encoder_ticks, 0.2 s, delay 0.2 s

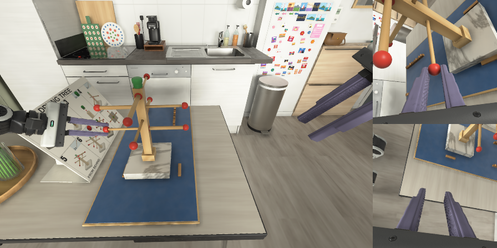R joints 90 70 -55 106 -65 94 129, 430 -257 349, 21 48 -85, 97 4 25, 36. L joints 79 64 -87 76 139 -45 57, 630 296 186, 52 -68 -52, -71 0 -70, 22. Torso joints 327. Base. Head 0 36. Camera 158 0 552, 81 0 -59, 0 -100 0
3074,2839,1418,3259,1304,3123,3512,36,2946,2776,1059,2908,3634,1539,2702,22,327,0,0,2048,2048,2457

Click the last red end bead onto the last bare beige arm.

3074,2839,1418,3259,1304,3123,3512,36,2947,2780,1069,2881,3638,1503,2683,0,327,0,0,2048,2047,2457
